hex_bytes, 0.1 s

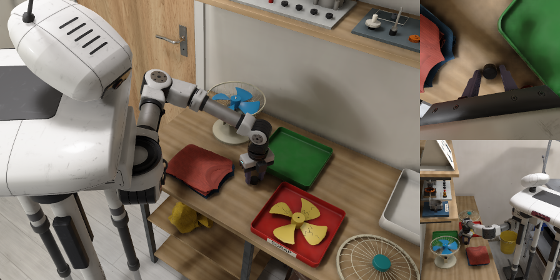R 165 1041 905, 0 100 -1, 93 0 37, 42. Base. Camera 1059, 0 69 73, 100 0 0

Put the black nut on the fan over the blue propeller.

7FE7FE806800800800A2C800800800
